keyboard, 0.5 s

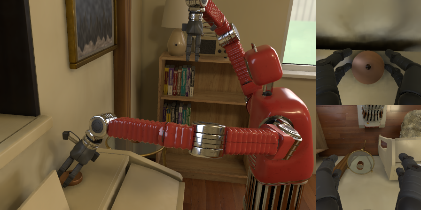R 160 208 1284, 0 100 0, -14 0 -99, 126, tips 18 -74 147, 18 74 147, -18 74 147, -18 -74 147. L -292 561 879, -57 82 8, 14 0 99, 70, tips 19 43 146, 18 -43 146, -18 -47 146, -18 47 146. Camera 1432, 1 33 95, 100 -3 0

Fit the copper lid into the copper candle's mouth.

L> d26 r47 w17 e1 middle 0 4 0 ring 0 -4 0
